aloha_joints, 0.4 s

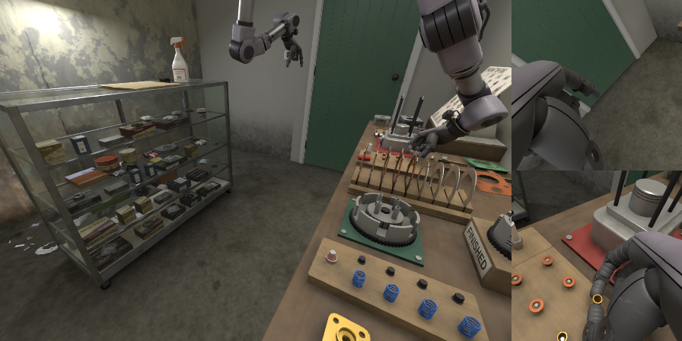R joints -5 30 63 77 -68 -67, 263 -389 833, -34 26 -91, 74 66 -9, 1, tips 16 33 108, 21 53 109, 5 44 68, -12 41 60, -27 39 55. L joints -5 14 126 10 -83 8, 430 315 1120, 0 0 -100, -100 0 0, 71, tips 15 12 123, 26 -104 124, 5 -44 75, -11 -40 66, -27 -38 60. Torso joints 695. Base. Camera -657 -512 1143, 61 64 -46, 72 -69 1
[-0.095, 0.240, 2.204, 0.175, -1.450, 0.141, 0.74, 0.015, 0.012, 0.123, 0.026, -0.104, 0.124, 0.005, -0.044, 0.075, -0.011, -0.040, 0.066, -0.027, -0.038, 0.060, -0.088, 0.525, 1.095, 1.352, -1.181, -1.161, 0.01, 0.016, 0.033, 0.108, 0.021, 0.053, 0.109, 0.005, 0.044, 0.068, -0.012, 0.041, 0.060, -0.027, 0.039, 0.055, 0.695, 0.000, 0.000, 0.000]

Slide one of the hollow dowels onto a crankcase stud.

[-0.095, 0.240, 2.204, 0.175, -1.450, 0.141, 0.75, 0.015, 0.012, 0.123, 0.026, -0.104, 0.124, 0.005, -0.044, 0.074, -0.011, -0.040, 0.066, -0.027, -0.038, 0.059, -0.140, 0.632, 1.247, 1.387, -1.364, -1.223, 0.00, 0.016, 0.035, 0.107, 0.021, 0.051, 0.108, 0.005, 0.044, 0.068, -0.011, 0.041, 0.060, -0.027, 0.039, 0.055, 0.695, 0.000, 0.000, 0.000]
